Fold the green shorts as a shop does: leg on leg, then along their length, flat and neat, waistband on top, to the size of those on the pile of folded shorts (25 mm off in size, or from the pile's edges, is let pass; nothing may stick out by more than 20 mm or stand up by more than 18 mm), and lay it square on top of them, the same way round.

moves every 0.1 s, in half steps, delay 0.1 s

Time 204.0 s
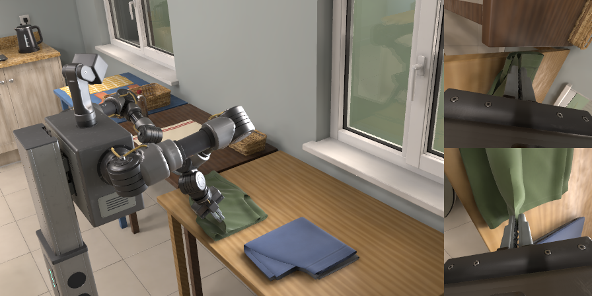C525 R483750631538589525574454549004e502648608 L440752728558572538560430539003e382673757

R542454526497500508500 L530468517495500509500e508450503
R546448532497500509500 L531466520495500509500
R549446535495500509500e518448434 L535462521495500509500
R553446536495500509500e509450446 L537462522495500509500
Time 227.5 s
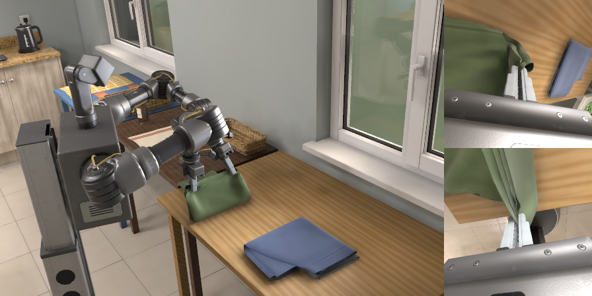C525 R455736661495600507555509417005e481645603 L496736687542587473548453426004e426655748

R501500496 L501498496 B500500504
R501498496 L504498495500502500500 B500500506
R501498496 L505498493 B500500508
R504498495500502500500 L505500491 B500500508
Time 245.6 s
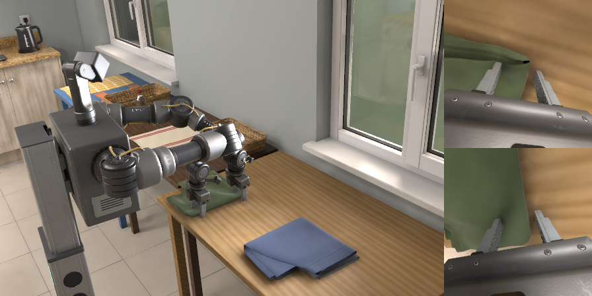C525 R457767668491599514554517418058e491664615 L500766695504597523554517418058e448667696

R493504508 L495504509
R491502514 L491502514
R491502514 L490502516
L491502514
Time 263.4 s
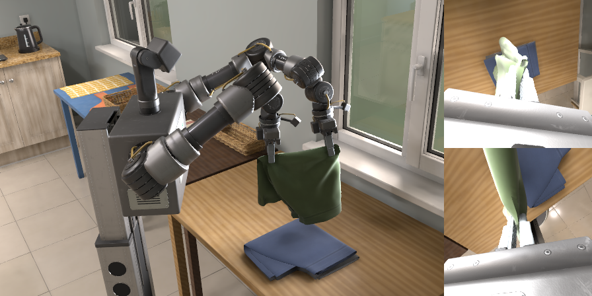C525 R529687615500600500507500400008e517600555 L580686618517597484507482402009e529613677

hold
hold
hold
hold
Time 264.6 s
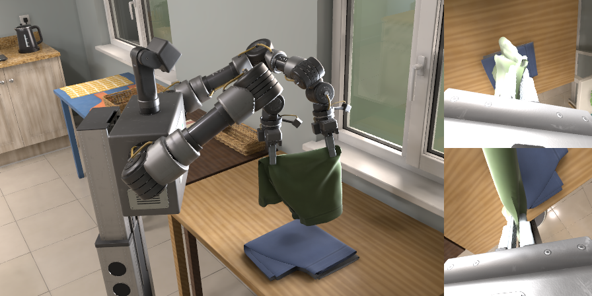C525 R530687611500600500510500400008e517600553 L581686616517597483509481402009e530613676

R518500445498490499500 L515498465492488497500
R520500439498488499500 L514500461492488497500
R520502435498486499500 L515502459491486497500
R520502435498486499500 L515502459491486497500
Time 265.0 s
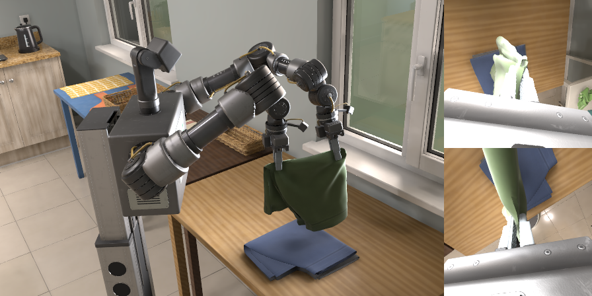C525 R534687600501600499517499402008e518599544 L584686609520596480517476404009e531615672

R520502435498486499500 L515502459491486497500
R519502437498488499500 L515500459492488499500
R520502435498486499500 L515502459492486499500
R520502435498486499500e492494452 L513502458491486497500
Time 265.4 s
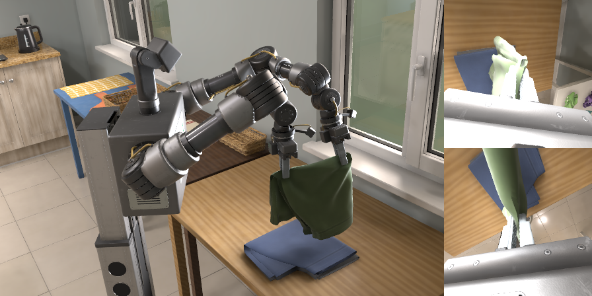C525 R539688586501600498528498404008e518599531 L587687600523594476526470408009e532618664

R520504435498486499500e491494454 L514502456491486497500
R517504436498488499500 L512502455491488497500
R517502436498488499500 L511502457492488497500
R520502435496488499500 L511504457493488495500
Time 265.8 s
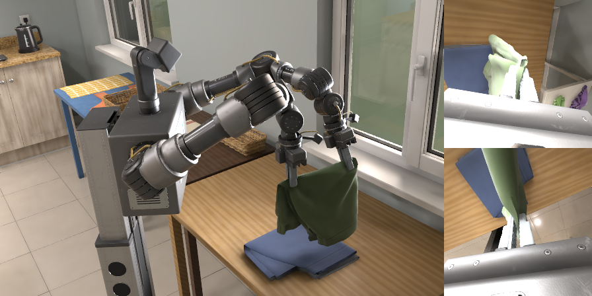C525 R542689575502600497535497406008e517598524 L590688593527592473533465412009e532620660

R520504435496488499500 L512504455493488495500
R518506434496488499500 L512504455493488495500
R518506434496488499500 L510504455492488497500
R518506434496488499500 L508506454492488497500
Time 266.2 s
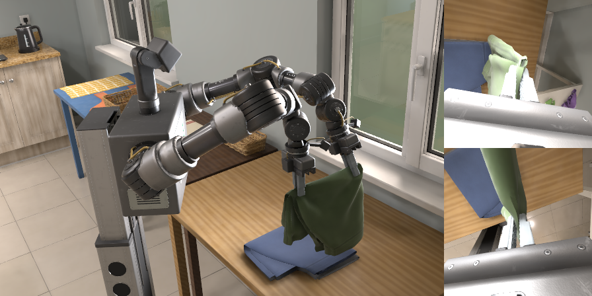C525 R546690561503600495543494410008e515599513 L592689583532590471539460417009e532623651

R519506437496488499500 L508506454493488495500
R516506438498488499500e485500465 L508506456493488495500
R515506442498490499500 L507506458493488495500
R513506447498490499500 L506506462492490497500
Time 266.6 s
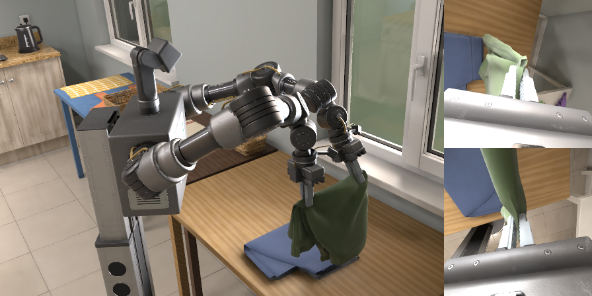C525 R550691550504600494550493413008e513600508 L594690575536589471544456422009e532626645

R512504455498492499500 L505504468494490498500
R511504466498494499500 L505502476
R506502477499496497500 L502502484497496497500
R502500488 L499500491
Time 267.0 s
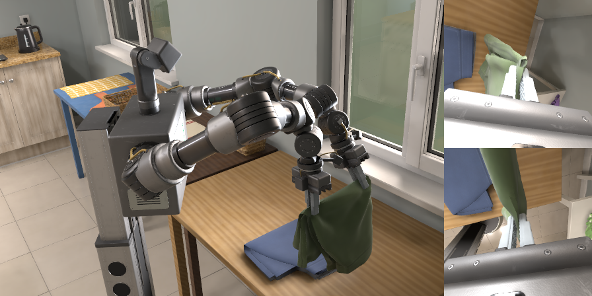C525 R552692541505600493554492416008e511601502 L595692569539587470548453426009e531628638

R499498496 L499498497498498499500
hold
hold
hold
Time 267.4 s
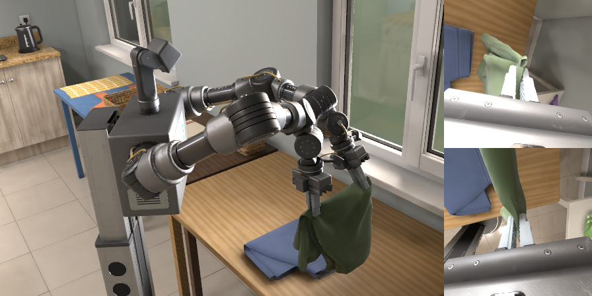C525 R552692541506600493554491416008e511601501 L595692568539587470548453426009e530629638

hold
hold
hold
hold
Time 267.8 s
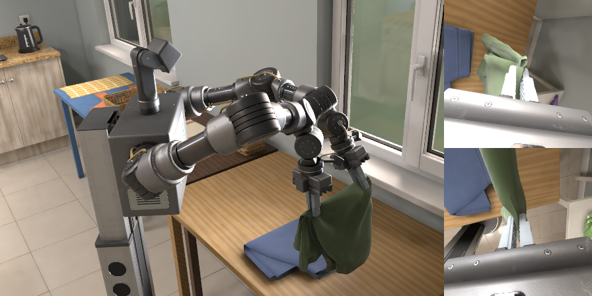C525 R552692540506600493554491416008e511601501 L595692568539587470548453426009e530628638

hold
hold
hold
hold
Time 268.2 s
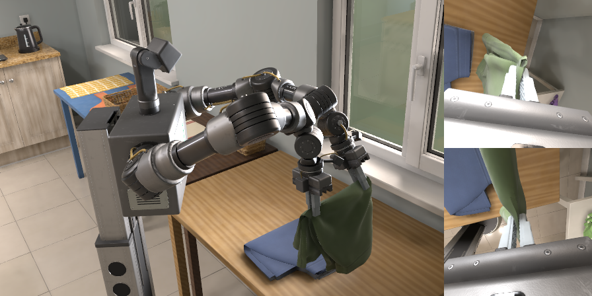C525 R552692540505600493554491416008e511601501 L595692568539587470548453426009e530628638

hold
hold
hold
hold
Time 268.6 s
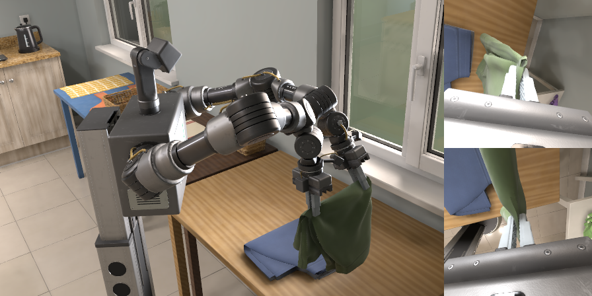C525 R552692540505600493554491416008e511601501 L595692568539587470548453426009e530628638

hold
hold
hold
hold
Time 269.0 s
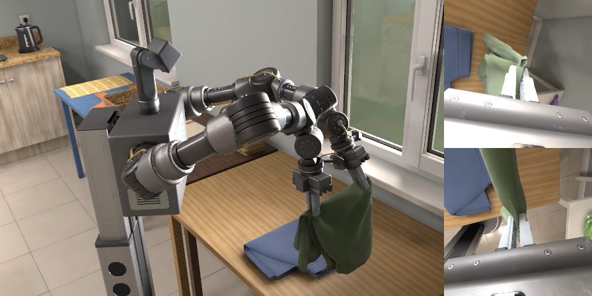C525 R552692540505600493554491416008e511601501 L595692568539587470548453426009e530628638

hold
hold
hold
hold
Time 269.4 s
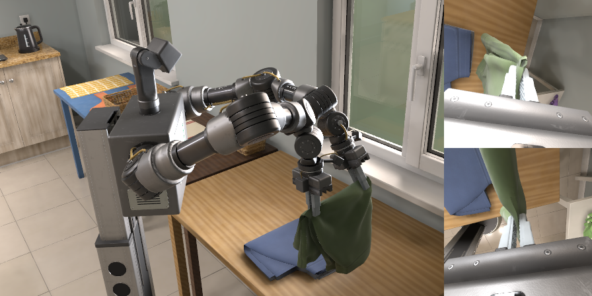C525 R552692540505600493554491416008e511601501 L595692568539587470548453426009e530628638

hold
hold
hold
hold
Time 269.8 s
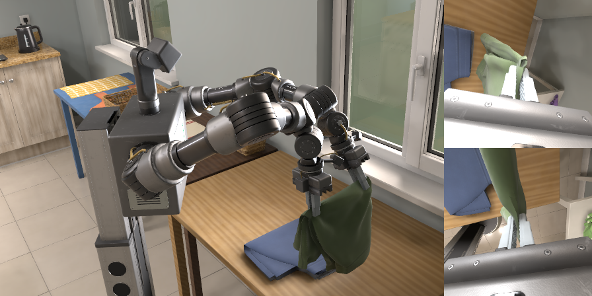C525 R552692540505600493554491416008e511601501 L595692568539587470548453426009e530628638

hold
hold
hold
R499506502 L499506502
R499514504499498502500 L499514504
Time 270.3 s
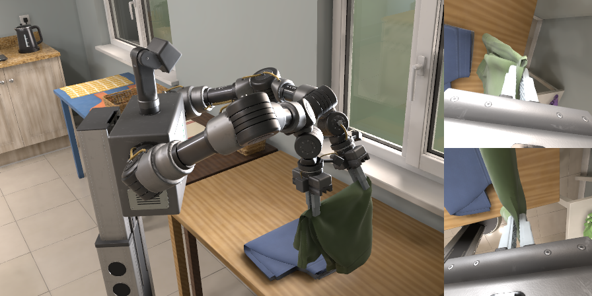C525 R552693541506600493554491416008e511601501 L595692568539587470548453426009e531629638

R497526508 L497526508
R497532509 L498532512
R494534515 L494536515
R491530518498500499500 L493530519
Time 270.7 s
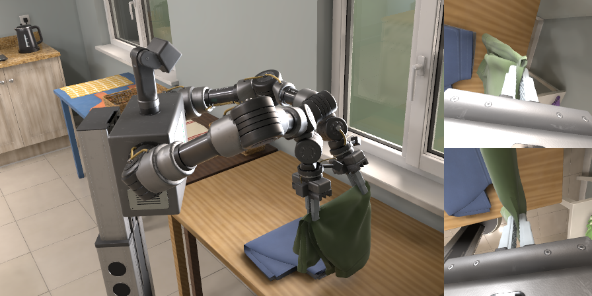C525 R552699542505600493555492417008e514604502 L594698570539587470548453426009e532632642

R487522523 L487522523
R483516530 L483516528
R479510535 L479510535e510496548
R474508537498498499500 L475508540e509496557
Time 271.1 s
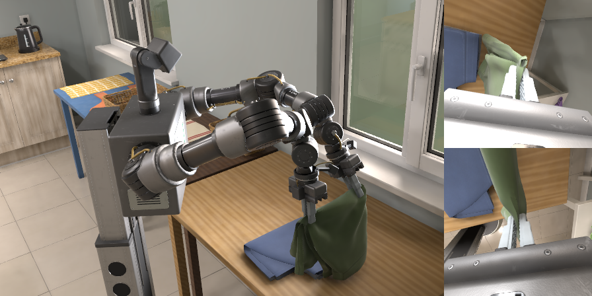C525 R550702547505600492555491417008e516606505 L592702574539587470548453426009e534634647

R471508538 L473506539498500499500e508492554
R474508537498500499500 L474508537e507498551
R478512532 L478512532498500499500e506508547
R481518527498500499500 L481518527e505510540
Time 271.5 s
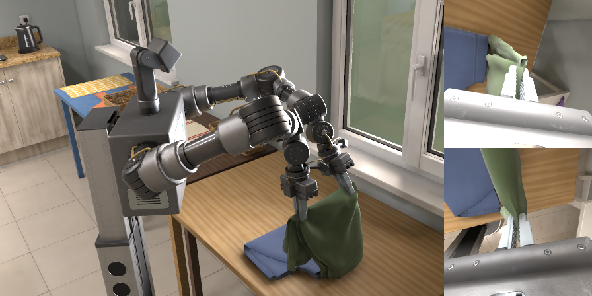C525 R544704555506599491555489417008e519606511 L587704582540586469548452427009e536633660

R484526522496500499500 L485526524498500499500e505516534
R486530520 L486532520
R487534517498500499500 L487534519
R488532515498500499500 L490532516498500499500
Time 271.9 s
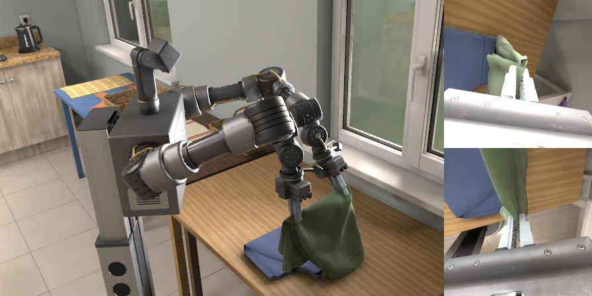C525 R542709558506599489554487417008e521609515 L584709586540586468547451427009e536636664

R492528510499500497500 L492528510
R495520507 L495522507
R497512503498500499500 L499510504
Re501496509
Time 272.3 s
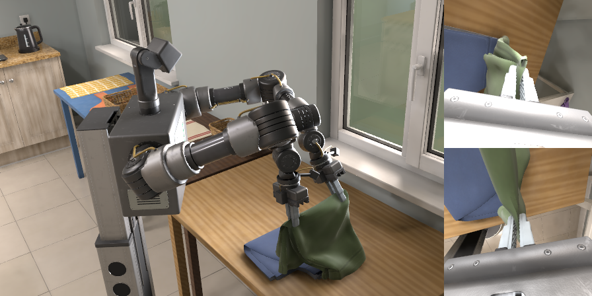C525 R540714560507599489554486417008e523612518 L583714588540586468547450427009e537639667

hold
hold
hold
L500500500
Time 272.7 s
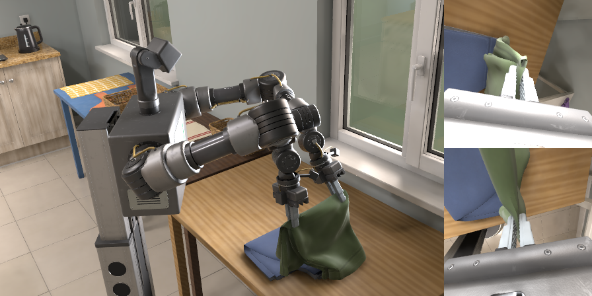C525 R540715560507599488554486417008e523612519 L583714588540586468547450427009e537640668

hold
hold
hold
hold
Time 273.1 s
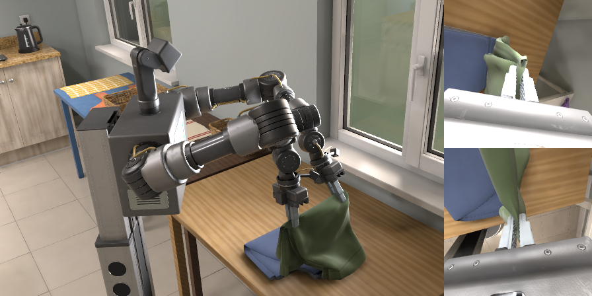C525 R540715560507599488554486417008e523612519 L583714588540586468547450427009e537640668

hold
hold
hold
hold
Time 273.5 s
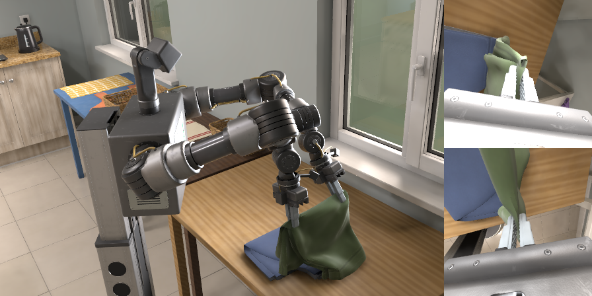C525 R540715560507599488554486417008e523612519 L583714588540586468547450427009e537640668

hold
hold
R497506503 L496506505
R492516510 L492516510
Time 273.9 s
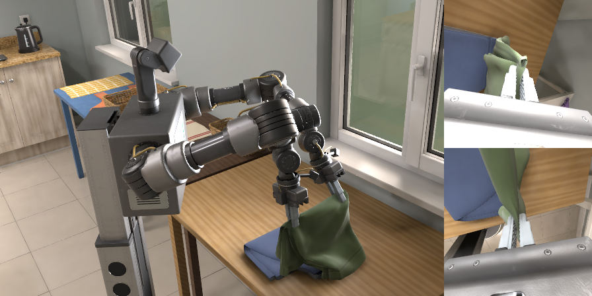C525 R540715560507599488554486417008e523612519 L583714588540586468547450427009e537640668

R487526519 L487528519
R482532525 L484532526
R477530534 L479530535498500499500
R473526539 L475524540
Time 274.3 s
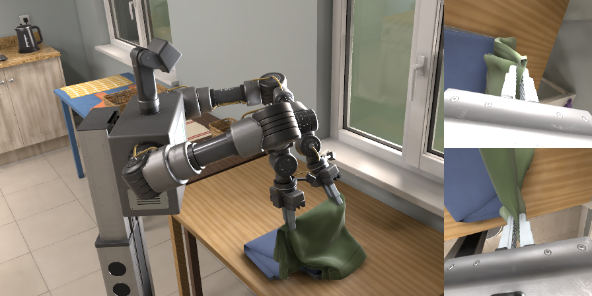C525 R538720564507599488554486417008e526615522 L581719592540586468547450427009e537643671

R472520543498498499500 L472520543498500499500
R472520543 L472518543496500499500
R472522541499500497500 L472522543
R472524541499500497500 L472526541
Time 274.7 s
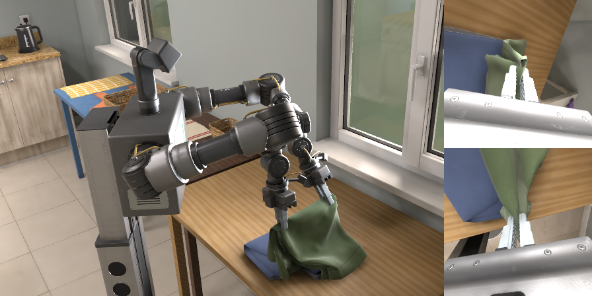C525 R532725573508599487554485418008e529620533 L574724601541585466547449428009e536647683

R474528537498500499500 L475528538
R474530535498500499500 L476530536498498499500e494518538
R477534534 L477534534e493518536
R478534532 L479536533498500499500
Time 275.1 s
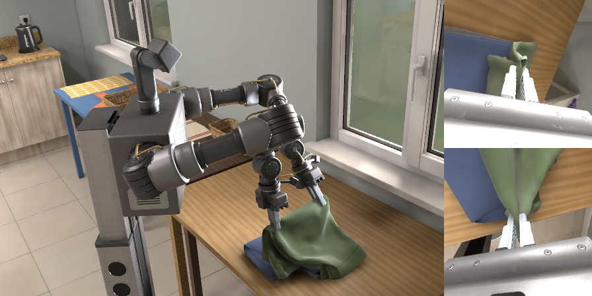C525 R527730579509599486554483418008e530624541 L570730608541584466547448429009e535650689

R482530525498500499500 L484530526
R487522517 L489522517498500499500
R493512508 L495510509
hold
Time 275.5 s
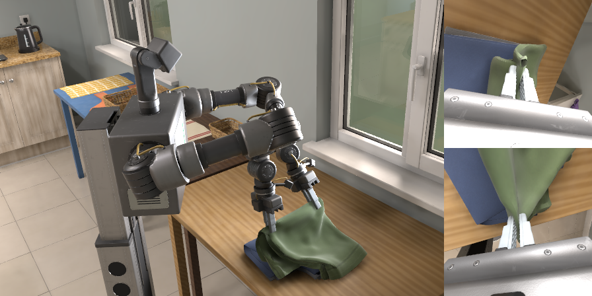C525 R524736584509598485554482418008e530629548 L567735612542584465547447429009e534654694

hold
hold
hold
R500498500 L501498498
R505488493e498486493 L505490493
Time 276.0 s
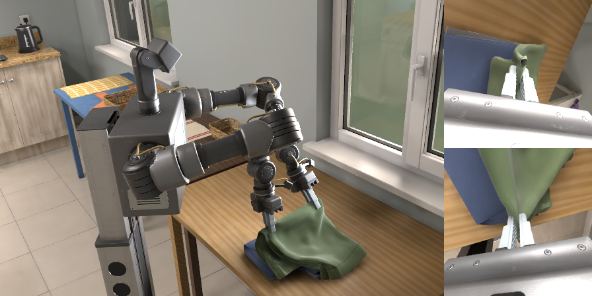C525 R524736584509598485554482418008e531629549 L567735612542584465547447429009e534654695

R509478486e496472482 L509478486
R515466476502500501500 L515464476502500501500
R519458466 L521458467
R525454460 L525454460502500501500
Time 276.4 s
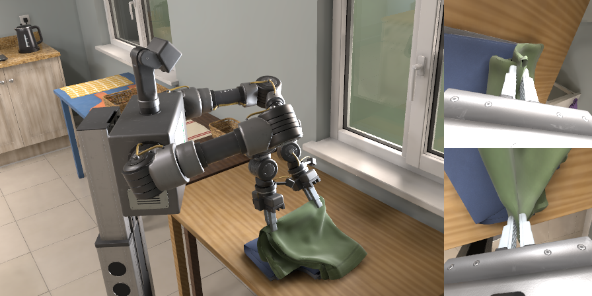C525 R526733582509598485554483418008e530626546 L569732610541584465547447429009e534652693

R526458458501500503500 L526458458
R527464456 L527462456502500501500
R529466455 L529466455
R531470452 L530470453
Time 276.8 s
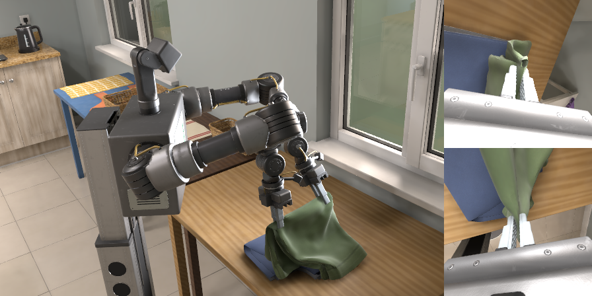C525 R531724574508599487554484417008e528619535 L574724602541585466547449428009e536646684

R531472450502500501500 L531472450
R534476448 L534476448500498500500
R533480450 L534480448502498501500
R528486457 L528486457e500488447
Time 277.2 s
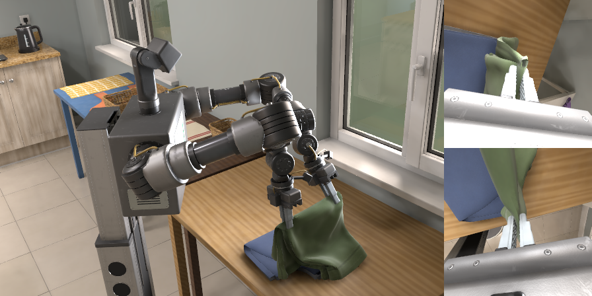C525 R538718563508599488554486417008e525615521 L581718591540585467547450428009e537643670

R521490467 L521490467e499490461
R511494483 L510494484
R504498495500500500500
hold
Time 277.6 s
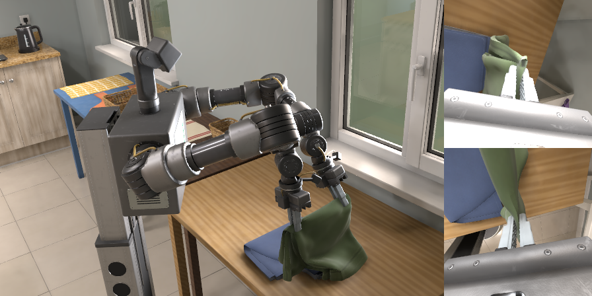C525 R542717557508599488554486417008e524614517 L585716586540586468547450427009e537642665

hold
hold
hold
hold
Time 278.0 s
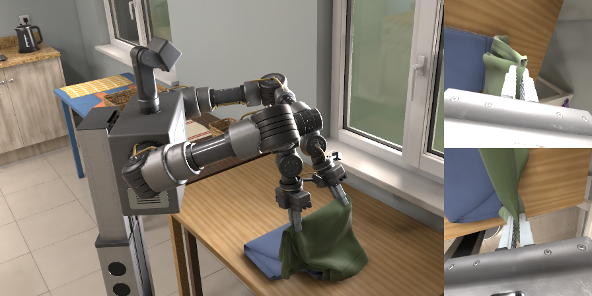C525 R542717558507599488554486417008e524614517 L585716586540586468547450428009e537642665

L500498500
hold
hold
hold
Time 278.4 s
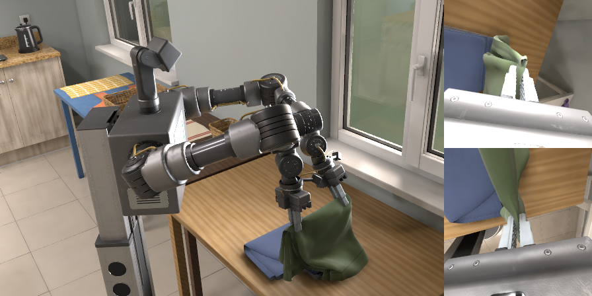C525 R542717558507599488554486417008e524614517 L585716586540586468547450428009e537642665

hold
R496508505 L496508505
R493518508 L495518509
R487530517 L489532517
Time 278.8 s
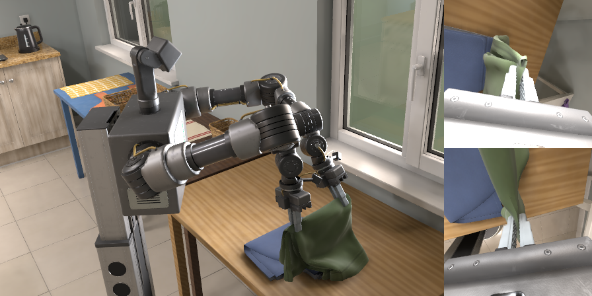C525 R542717558508599488554486417008e524615517 L584717586541585468547450427009e537642665

R485536522e512522526 L485538522
R481540529e514524537 L481540529
R478540532498500499500 L479540533498500499500
R476538536 L476538536496500499500
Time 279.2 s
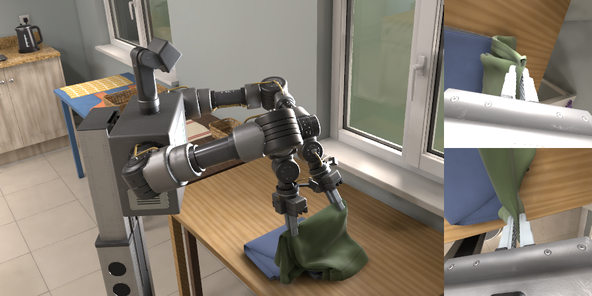C525 R539725563507599488554486417008e528620524 L581725591541585468547450428009e538648671

R474538535499500497500 L475538538
R475536538499498497500 L475536538
R474536537 L475536538498500499500
R473534539498500499500 L474534537e494518540
